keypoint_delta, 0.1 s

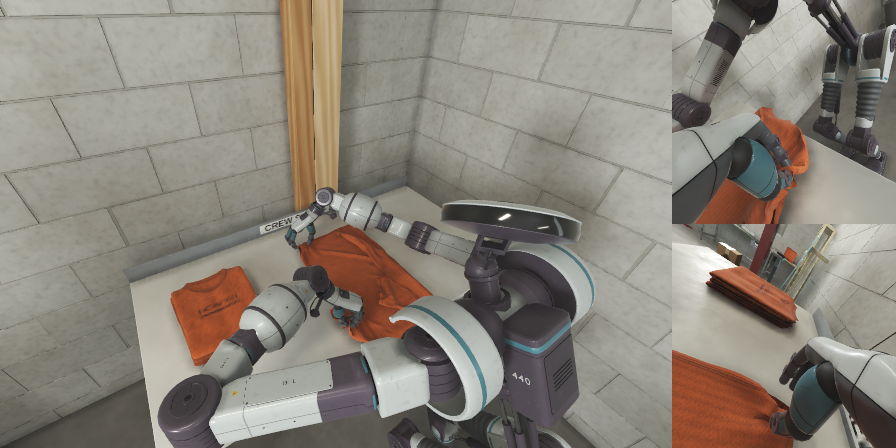R -137 947 1074, -5 100 0, -92 -4 -38, 48, tips 21 24 154, 30 92 155, 6 92 155. L 64 932 643, 4 100 1, -99 4 -15, 0, tips 23 -52 151, 30 -71 154, 6 -67 152. Base. Camera 1004, 1 61 79, 100 -2 0

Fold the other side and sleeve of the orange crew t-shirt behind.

R505505502506500501497501500t500500500i500500500m500500500 L500500500495501500504500501t501484494i499514494m500504498 B500500500
